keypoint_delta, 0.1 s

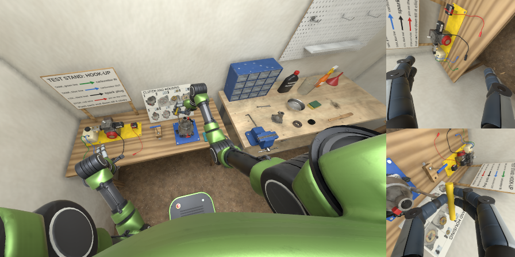R -107 668 557, -79 60 12, -59 -80 9, 7, tips 0 -13 144, 12 12 146, -12 12 146. L -458 685 235, -47 65 61, 39 76 -51, 126, tips 0 75 145, 12 -74 147, -12 -74 147. Base. Head -12 58. Camera 1834, 0 85 53, 100 0 0

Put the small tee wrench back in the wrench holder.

R503500500495493501504505500t500524487i500481491m500480490 L503499500500500500500500500 B509520500
